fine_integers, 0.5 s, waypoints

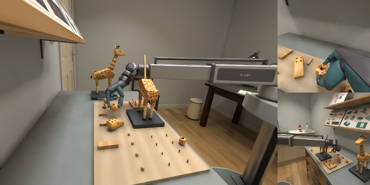R 878 91 79, -18 48 -86, 94 35 0, 16, tips 15 21 122, 15 72 123, 7 33 77, -8 29 70, -17 31 62. Camera 732 745 354, 4 -96 -28, -99 -7 10
87779,9101,7861,-15206,-21936,-4186,1635,1503,2136,12162,1477,7209,12288,662,3332,7655,-795,2927,6959,-1697,3062,6153

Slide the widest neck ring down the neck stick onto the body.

87058,5047,18861,-14417,-21107,-5053,140,1523,2804,12018,1541,6539,12219,657,3325,7607,-804,2925,6757,-1638,3055,6269
